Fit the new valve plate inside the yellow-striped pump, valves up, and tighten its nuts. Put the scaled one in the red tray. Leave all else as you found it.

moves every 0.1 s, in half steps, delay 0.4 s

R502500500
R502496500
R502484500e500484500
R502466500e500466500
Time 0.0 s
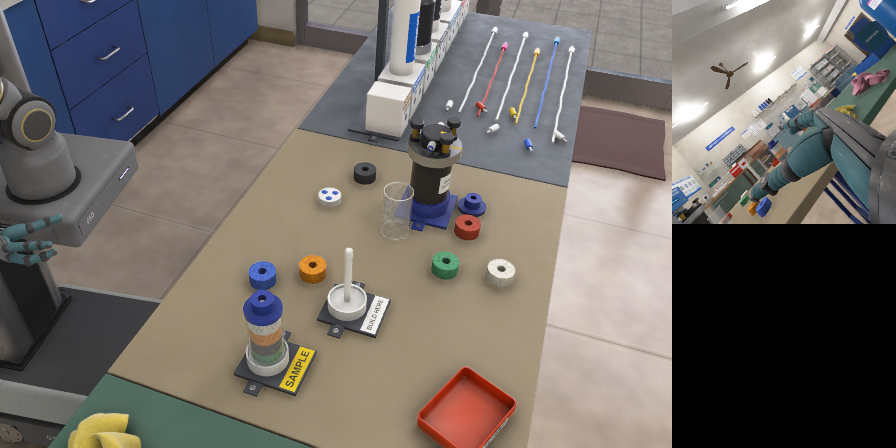C541 R381673438595483526522480405081t513490603i518589604m503590605e323615472

R502448500e502448502
R502434498e505436509
R502436498e503438506
R502440500e502440504
R502444500e500446500
R502446500e500446500
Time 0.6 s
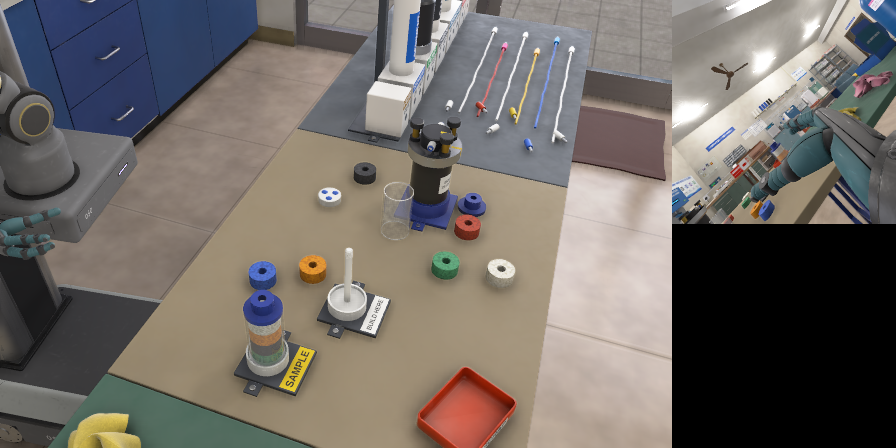C541 R381668439595483526522480405081t513490603i518589604m503590605e323610473

R502446500e500448500
R502450500e498450498
R500456500e497454494
R500468500e493466487
hold
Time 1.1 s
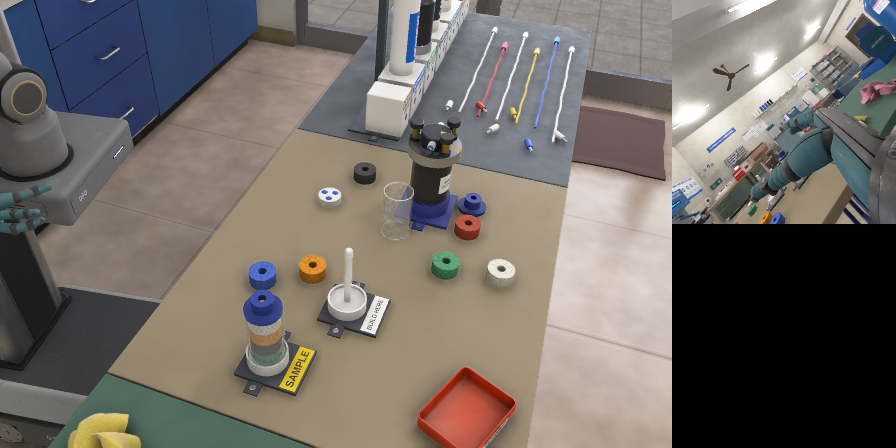C541 R381655438595483526522480405081t513490603i518589604m503590605e324597474

hold
R502500498
hold
hold
R508498501504492502500t500505501i500495501m500495500
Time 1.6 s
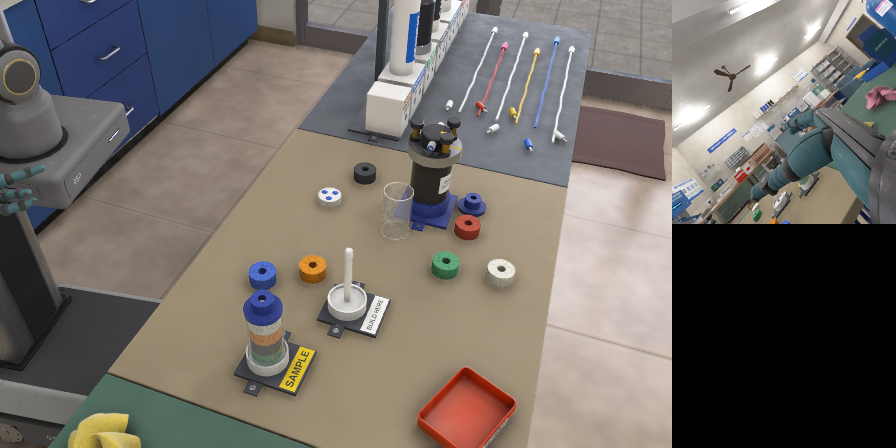C541 R381647439595482526522480405081t513490603i518589604m503590605e323589472

R516496504508484503500t500510501i500490501m500489500
R527494507517466508500t500511501i500488501m500488500
R541492513525448513500t500513500i500488500m500488500
R558490519536426524500t500512500i500489500m500488500
R576488525542410535500t500511500i500489500m500488500
R589484528548402554500t500512500i500489500m500488500
